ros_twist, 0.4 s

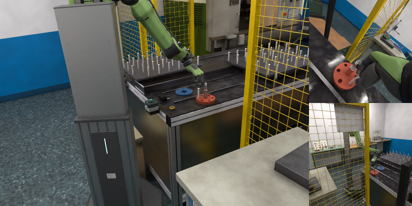R 314 -510 108, -1 -4 -100, -74 -67 4, 14, tips 15 30 125, 24 58 125, 6 62 125, -10 41 61. Base. Camera -1259 -327 747, 90 6 -43, 3 -100 -7

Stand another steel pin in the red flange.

twist: {linear: {x: 0.056, y: 0.063, z: 0.182}, angular: {x: 0.09, y: 0.05, z: 1.07}}
gripper: {position: 0.024}
thumb: {thumb_x: 0.000, thumb_y: -0.004, thumb_z: 0.000}
index: {index_x: 0.000, index_y: 0.016, index_z: 0.000}
middle: {middle_x: 0.000, middle_y: 0.008, middle_z: 0.000}
ring: {ring_x: 0.000, ring_y: -0.002, ring_z: 0.009}
cmd_vel: {linear: {x: 0.000, y: 0.000}, angular: {z: 0.000}}
